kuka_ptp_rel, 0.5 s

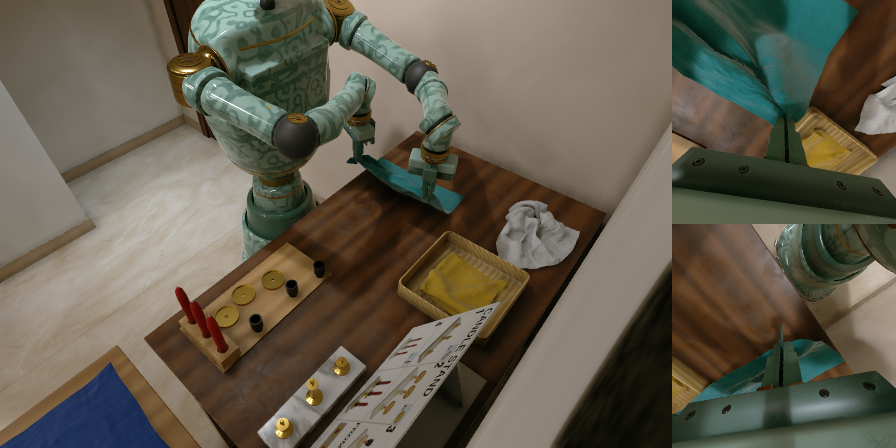R joints 93 0 -98 109 113 -100 75, 314 66 158, 0 1 -100, -91 42 1, 2. L joints 77 11 -68 71 108 -124 31, 556 61 160, -1 1 -100, 91 41 0, 2. Torso joints 314. Base. Camera 943 -691 897, -48 50 -72, 74 67 -2

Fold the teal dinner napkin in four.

R: PTP_REL {A1 8.78, A2 8.57, A3 6.02, A4 8.66, A5 12.01, A6 -3.80, A7 -2.25}
R: GRIP(2.3)
L: PTP_REL {A1 9.38, A2 -6.70, A3 -0.71, A4 -6.24, A5 10.03, A6 -5.95, A7 2.83}
L: GRIP(3.1)
